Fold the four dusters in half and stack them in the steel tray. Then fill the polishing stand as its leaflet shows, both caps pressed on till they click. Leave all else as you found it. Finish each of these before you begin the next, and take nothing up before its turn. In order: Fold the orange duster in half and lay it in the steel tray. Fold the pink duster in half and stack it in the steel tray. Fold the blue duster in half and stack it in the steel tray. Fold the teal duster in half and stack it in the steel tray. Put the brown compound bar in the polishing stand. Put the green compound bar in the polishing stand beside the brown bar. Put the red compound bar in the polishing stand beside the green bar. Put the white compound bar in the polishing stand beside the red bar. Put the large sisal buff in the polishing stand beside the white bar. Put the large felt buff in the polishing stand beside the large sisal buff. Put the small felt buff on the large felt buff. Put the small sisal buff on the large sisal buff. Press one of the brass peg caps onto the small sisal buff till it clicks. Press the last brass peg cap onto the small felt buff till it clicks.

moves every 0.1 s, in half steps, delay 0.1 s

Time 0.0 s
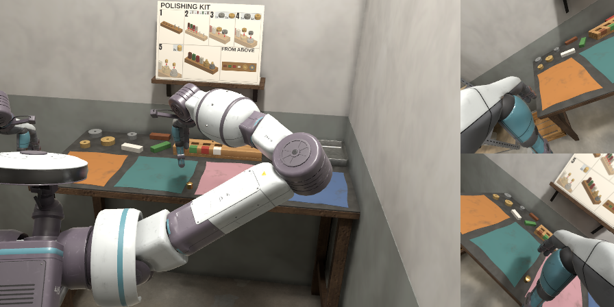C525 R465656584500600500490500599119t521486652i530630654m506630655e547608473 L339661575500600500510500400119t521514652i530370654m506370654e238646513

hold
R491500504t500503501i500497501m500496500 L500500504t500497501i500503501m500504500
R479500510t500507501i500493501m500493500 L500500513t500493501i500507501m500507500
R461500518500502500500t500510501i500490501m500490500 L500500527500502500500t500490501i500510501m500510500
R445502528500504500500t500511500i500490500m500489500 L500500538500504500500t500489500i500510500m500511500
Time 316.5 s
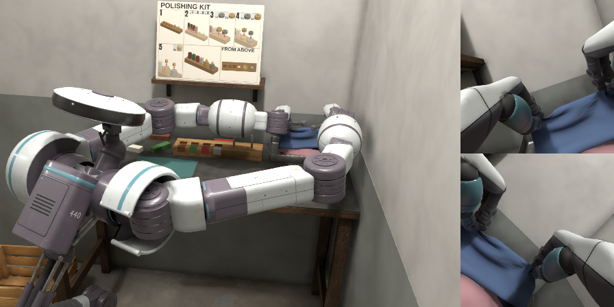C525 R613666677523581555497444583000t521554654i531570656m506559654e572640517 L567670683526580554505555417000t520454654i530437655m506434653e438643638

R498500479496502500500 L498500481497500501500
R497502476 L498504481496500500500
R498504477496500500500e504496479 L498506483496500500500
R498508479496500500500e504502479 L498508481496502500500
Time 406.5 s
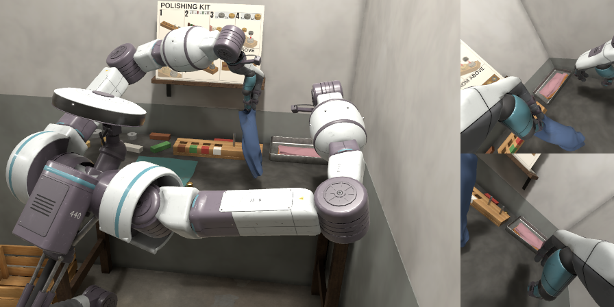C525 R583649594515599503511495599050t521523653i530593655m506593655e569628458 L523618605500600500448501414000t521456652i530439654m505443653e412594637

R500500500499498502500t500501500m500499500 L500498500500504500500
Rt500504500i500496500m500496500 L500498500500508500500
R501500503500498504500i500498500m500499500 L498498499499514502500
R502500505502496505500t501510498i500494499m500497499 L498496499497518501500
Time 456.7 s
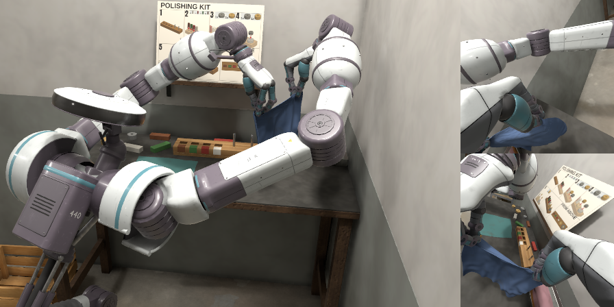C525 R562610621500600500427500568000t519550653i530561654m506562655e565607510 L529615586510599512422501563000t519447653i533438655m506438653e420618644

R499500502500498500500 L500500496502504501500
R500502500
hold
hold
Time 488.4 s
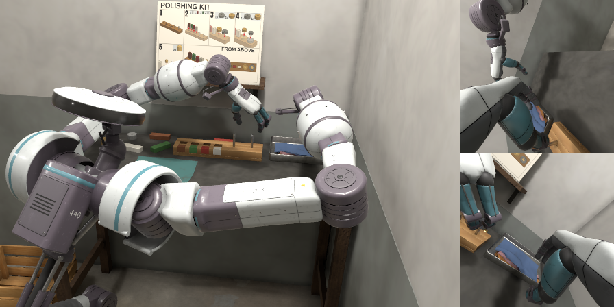C525 R577649622520594528517468593069t521513653i530603654m506603654e571626469 L523647636513588546409492541069t521487653i530397655m506397654e394635658

R461498493 L465498502493474492500
R458500494504502502500 L465498502492476494500
R460502495505504503500 L467498503494476495500
R460502495505504503500 L468498501494476495500
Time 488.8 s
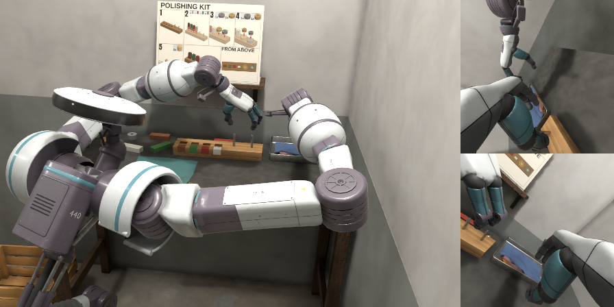C525 R569649620521593531519465592069t521513653i530603654m506603654e571627467 L516647636510590543403499523069t521487653i530397655m506397654e387635660

R460502495506504501500 L465498502495474493500
R459500497504504500500 L465500502493474492500
R460500500504504500500 L466500505492476494500e470492502
R461500502505504503500 L466500505494476495500e472490501
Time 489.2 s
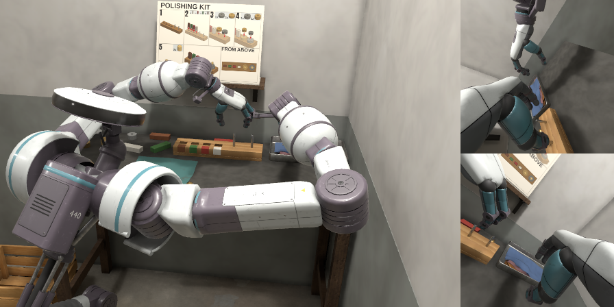C525 R560649619521591535523461589069t521513653i530603654m506603654e571627466 L508647636507591540400505504069t521487653i530397655m506397654e381636661

R461502502505504503500 L467498503495476493500
R463502501504504500500 L467500503496476491500
R462500503504504500500e503500513 L469500504497478487500
R462500503506504501500 L467502503499480484500
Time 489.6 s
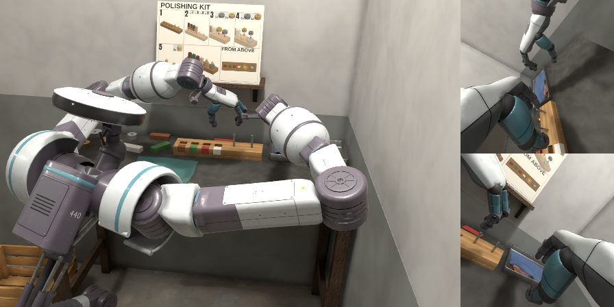C525 R551649620521590538526458587069t521513653i530603654m506603654e571626468 L501647637505593537402511486069t521487653i530397655m506397654e375635662

R462502503506504501500 L466502505501480485500
R462502503504504500500 L466504505501480485500
R462502503504504500500 L468504506499480484500
R461504505504504500500 L467506508499478484500
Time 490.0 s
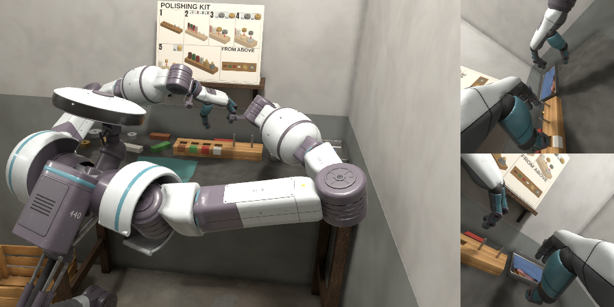C525 R543649621522589541529454584069t521513653i530603654m506603654e571626471 L494647638511592538407523471069t521487653i530397655m506397654e367638662

R461504505504504500500 L469506509501478485500
R461504505504504500500 L469506509501480485500e469508500
R462504503504506500500 L469506509501480485500
R461504502504506500500e502496530 L466506509502480483500
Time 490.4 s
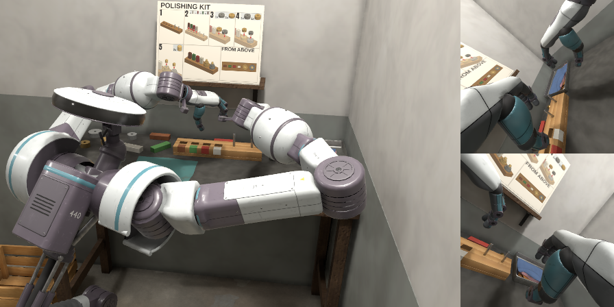C525 R535650622523587543531451581069t521513653i530603654m506603654e571623476 L487648640516590540416534457069t521487653i530397655m506397654e360641663

R461506505504504500500e502498530 L468508510499480484500
R461506505504504500500 L469508511499478484500
R462506503504504500500 L469510511501478485500
R460504504504504500500 L469510511501480485500
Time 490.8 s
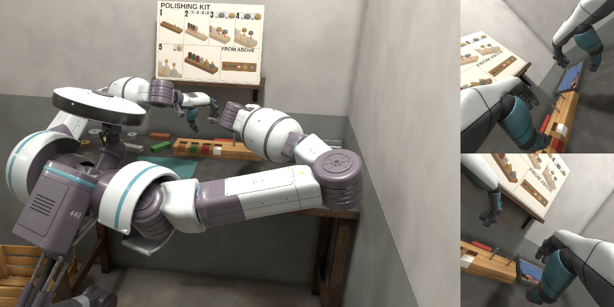C525 R527651623525585546535448578069t521513653i530603654m506603654e572621482 L480649643521588542429544444069t521487653i530397655m506397654e355644663

R461506505504504500500 L469508511501480485500
R460506504504504500500 L469510513501478485500e483508498
R461506505504504500500 L470510514501478485500
R464506504504504500500 L474508511501480485500
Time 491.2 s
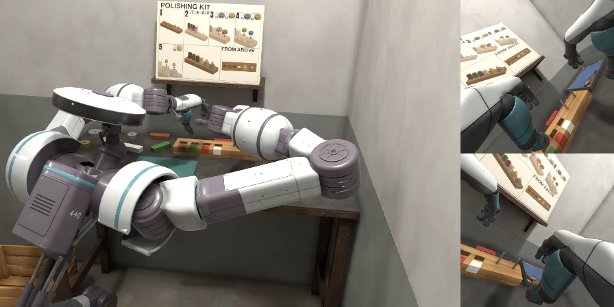C525 R518652624526584548537445575069t521513653i530603654m506603654e571618490 L474651645525585546445551435069t521487653i530397655m506397654e350648662

R469506504504504500500 L477508510500484487500
R479504502 L482506509500488491500
R484502501502502501500 L488504505500492496500
R491500500 L496502500501496498500
